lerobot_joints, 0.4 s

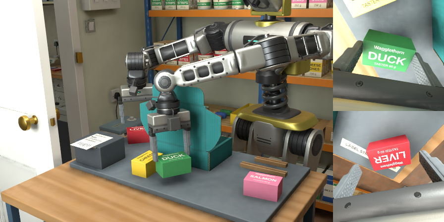R joints 58 54 -58 105 -107 105 -10, 421 -282 968, -6 -8 -100, 82 -58 0, 104. L joints 92 -2 -110 50 -81 79 -61, 553 14 955, 4 10 -99, -93 37 -1, 87. Torso joints 470. Base. Camera 1268 749 1390, -66 -69 -29, -71 70 -4
{"right_j1.pos": 58.2, "right_j2.pos": 53.8, "right_j3.pos": -58.0, "right_j4.pos": 105.0, "right_j5.pos": -107.3, "right_j6.pos": 105.2, "right_j7.pos": -10.2, "right_grip.pos": 95, "left_j1.pos": 92.0, "left_j2.pos": -1.7, "left_j3.pos": -110.0, "left_j4.pos": 50.0, "left_j5.pos": -80.9, "left_j6.pos": 78.7, "left_j7.pos": -61.1, "left_grip.pos": 79, "t1.pos": 469.7, "forward.pos": 0.0, "left.pos": 0.0, "turn_left.pos": 0.0}

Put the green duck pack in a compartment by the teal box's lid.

{"right_j1.pos": 58.2, "right_j2.pos": 53.8, "right_j3.pos": -58.0, "right_j4.pos": 105.0, "right_j5.pos": -107.3, "right_j6.pos": 105.2, "right_j7.pos": -10.2, "right_grip.pos": 95, "left_j1.pos": 103.7, "left_j2.pos": -0.7, "left_j3.pos": -105.6, "left_j4.pos": 54.0, "left_j5.pos": -75.6, "left_j6.pos": 86.7, "left_j7.pos": -69.2, "left_grip.pos": 76, "t1.pos": 470.1, "forward.pos": -0.1, "left.pos": 0.0, "turn_left.pos": 0.0}
